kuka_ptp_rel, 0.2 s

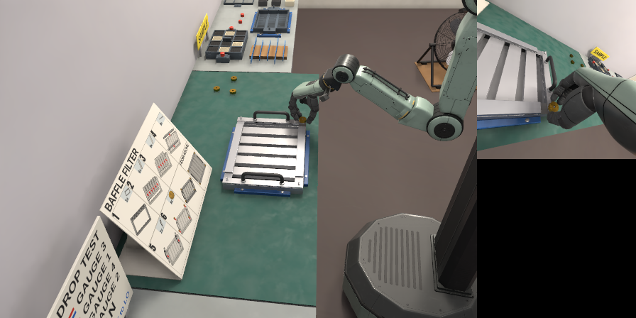R joints 6 -6 125 -11 -82 16, 516 -69 54, 2 -1 -100, 91 -41 2, 27, tips 20 33 149, 31 79 150, 8 80 150, -13 48 79. Torso joints 661. Base. Camera 375 1149 976, 23 -70 -67, -96 -26 -6

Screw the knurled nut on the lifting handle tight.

PTP_REL {A1 1.03, A2 -0.20, A3 -0.27, A4 2.21, A5 0.98, A6 -3.29}
GRIP(27.3)
